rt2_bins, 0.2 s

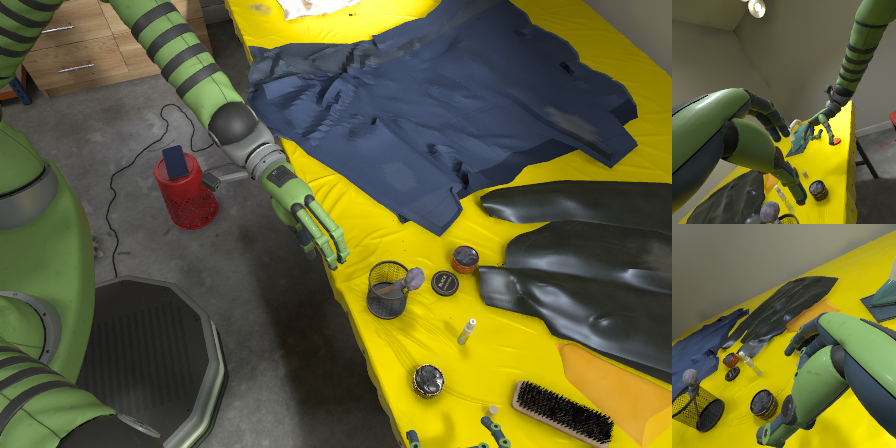R 706 -549 122, 16 83 -53, 98 -17 3, 67, tips 15 -16 143, 15 98 144, 7 34 81. L 598 -265 254, 25 -61 -75, -29 69 -66, 70, tips 15 2 145, 23 -83 144, 6 -83 144. Camera 500 -628 889, 18 53 -83, 94 -33 -1

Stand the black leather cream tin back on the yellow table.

1 128 128 128 128 128 128 108 128 128 128 128 128 128 128 128 128 128 128 128 128 128 128 103 128 128 128 128 128 128 128 128 128
